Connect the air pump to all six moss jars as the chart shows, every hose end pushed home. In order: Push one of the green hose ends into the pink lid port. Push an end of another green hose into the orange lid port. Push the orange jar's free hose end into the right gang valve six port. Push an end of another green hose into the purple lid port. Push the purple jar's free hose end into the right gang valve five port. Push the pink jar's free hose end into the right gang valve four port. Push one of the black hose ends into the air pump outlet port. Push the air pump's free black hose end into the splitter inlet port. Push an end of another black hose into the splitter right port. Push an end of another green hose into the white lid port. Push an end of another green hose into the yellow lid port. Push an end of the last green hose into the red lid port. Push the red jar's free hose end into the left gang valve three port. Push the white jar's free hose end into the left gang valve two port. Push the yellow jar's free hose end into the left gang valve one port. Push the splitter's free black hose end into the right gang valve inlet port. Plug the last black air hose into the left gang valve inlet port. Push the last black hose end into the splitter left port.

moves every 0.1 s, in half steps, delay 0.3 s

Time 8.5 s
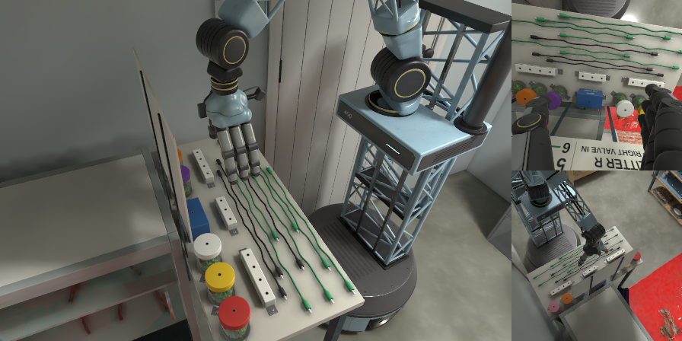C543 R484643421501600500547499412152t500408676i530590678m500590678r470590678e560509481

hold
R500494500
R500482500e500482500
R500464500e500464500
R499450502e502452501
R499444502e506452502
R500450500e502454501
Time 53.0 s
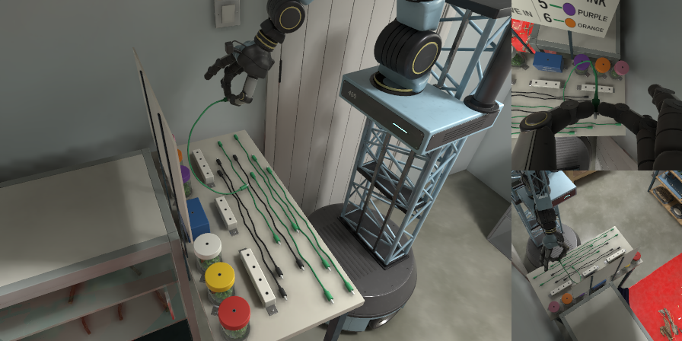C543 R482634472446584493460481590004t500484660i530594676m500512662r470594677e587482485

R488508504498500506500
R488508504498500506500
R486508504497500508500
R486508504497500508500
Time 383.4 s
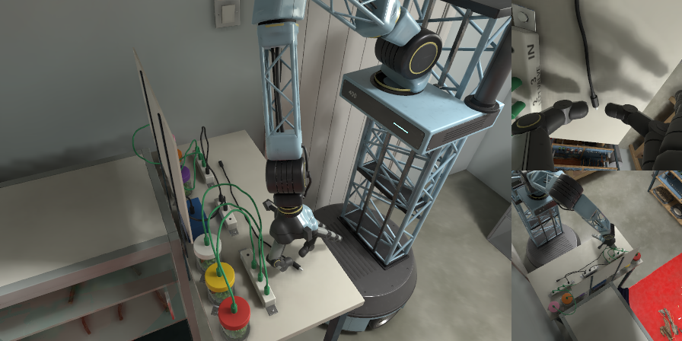C543 R530703380516598487579495561025t500475658i530624657m500523661r470624657e515536449

hold
hold
R500500500
hold
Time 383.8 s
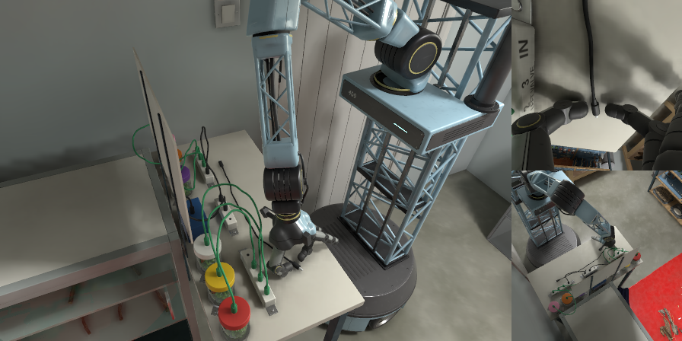C543 R530707380518598487576495565025t500475658i530624657m500523661r470624657e513540448

Rt500502500m500498499
Rt500505500m500494499
hold
Rt500504500m500495500
Rt500503500m500495500
Rt500503500m500495500
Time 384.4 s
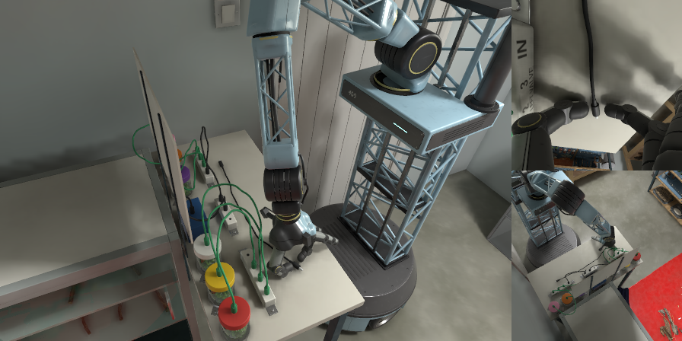C543 R530707380517598487576495565021t500477658i530624657m500521660r470624657e513540448

Rt500503500m500495500
Rt500504500m500495500
Rt500500499m500499500
Rt500505496i500497503m500491494r500497503
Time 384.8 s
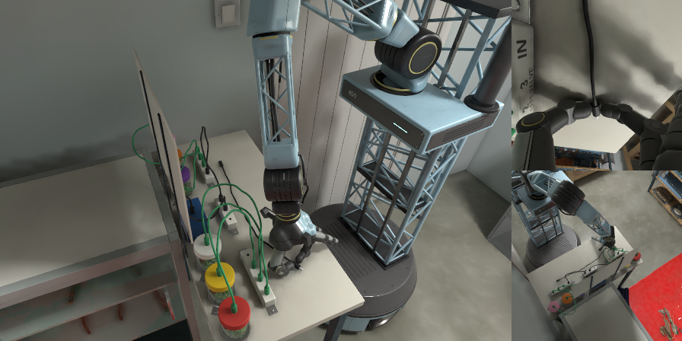C543 R530707380517598487576495565010t500481658i530624657m500515660r470624657e513540448

Rt500511492i500494505m500481487r500493506
Rt500515491i500493506m500476483r500493506
Ri500492506r500492506
Rt500516490i500492506m500475483r500492506
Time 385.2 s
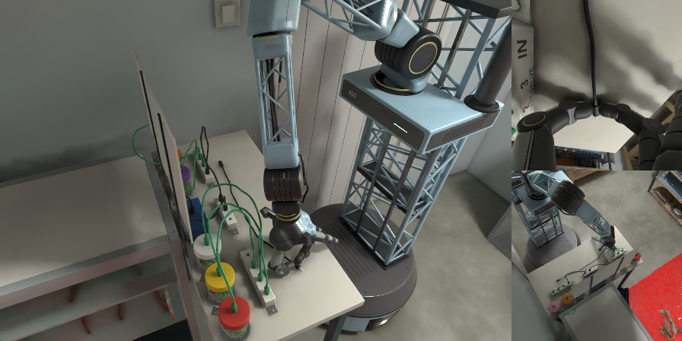C543 R530707380517598487576495565007t500482658i530624657m500512660r470624658e513540448

Rt500517490i500492506r500492506
Ri500492505r500492505
Ri500492505r500492505
R500496500
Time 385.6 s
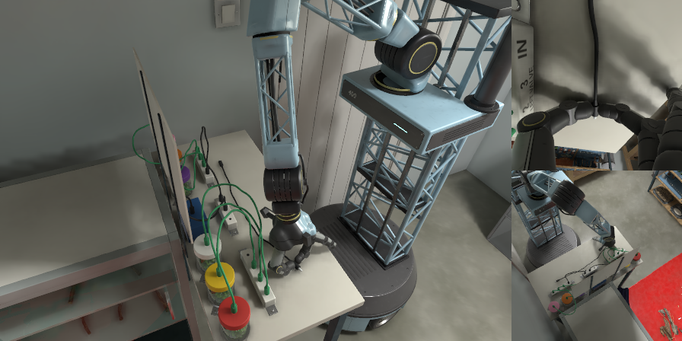C543 R530707380517598487576495565006t500483658i530615664m500512659r470615665e513540448

R499476504i500492505m500474482r500493504
R499452510501500503500i500492505
R497424520503500503500i500492505
R498408525506502502500i500492504r500497501
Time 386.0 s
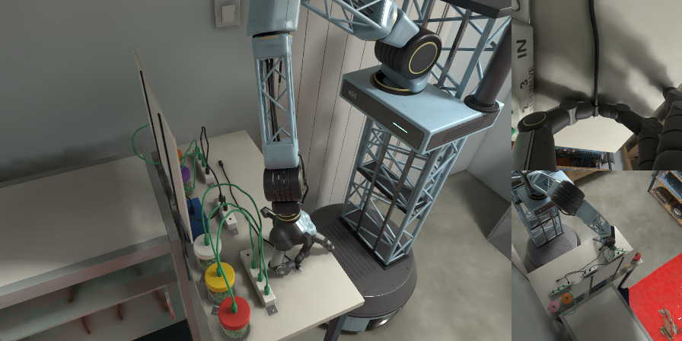C543 R530707380518598488576494565005t500483658i530612667m500512660r470605671e513540448

R497398535508502503500i500491504r500497501e542422558
R497392541508502503500e551420561
R499388546509502503500i500496502r500496501e558420566
R498390550510502501500e560424566
